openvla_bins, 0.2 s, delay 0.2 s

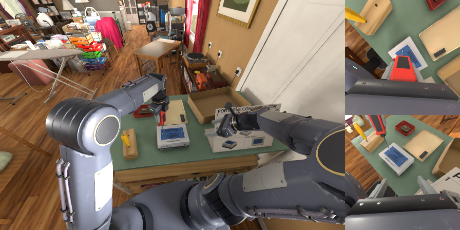R 200 67 594, -54 25 80, 55 -61 57, 84. L -64 13 642, 0 67 74, 55 -62 56, 42. Base. Camera 737, 0 -68 -74

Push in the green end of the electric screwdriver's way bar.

128 128 128 128 128 128 194 128 130 130 128 128 128 66 128 128 128
